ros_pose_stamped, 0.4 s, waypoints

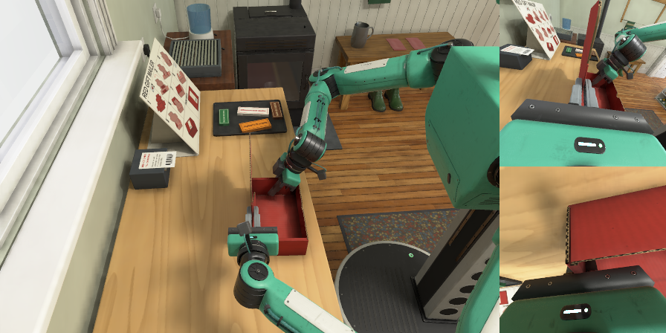R 591 -43 22, 48 4 -88, -9 100 0, 9. L 639 161 166, 7 -98 -17, -100 -8 1, 6. Base. Camera 604 674 836, 6 -71 -70, -100 -7 -1
right_pose: {position: {x: 0.5907, y: -0.0426, z: 0.0219}, orientation: {x: -0.042, y: 0.968, z: 0.012, w: 0.247}}
right_gripper: {position: 0.0089}
left_pose: {position: {x: 0.6394, y: 0.1605, z: 0.1657}, orientation: {x: 0.565, y: -0.516, z: 0.468, w: 0.441}}
left_gripper: {position: 0.0056}
base: {forward: 0.0000, left: 0.0000, turn_left: 0.000}

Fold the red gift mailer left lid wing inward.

right_pose: {position: {x: 0.5900, y: -0.0420, z: 0.0261}, orientation: {x: -0.040, y: 0.965, z: 0.016, w: 0.259}}
right_gripper: {position: 0.0489}
left_pose: {position: {x: 0.6404, y: 0.1602, z: 0.1650}, orientation: {x: 0.565, y: -0.514, z: 0.469, w: 0.442}}
left_gripper: {position: 0.0000}
base: {forward: 0.0000, left: 0.0003, turn_left: 0.000}
